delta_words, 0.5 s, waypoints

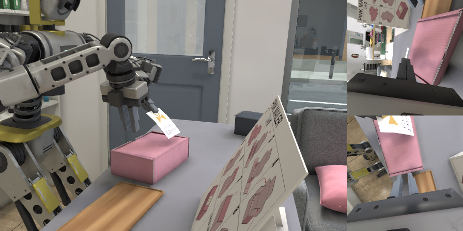R -102 242 822, 14 96 23, 88 -1 -48, 15. L -54 233 965, 63 54 -55, -49 83 26, 0. Base. Camera 392, 1 25 97, 100 -3 0

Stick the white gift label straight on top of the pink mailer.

R right 1 L left 32 up 1 near 49 tipaway 0 B500500500
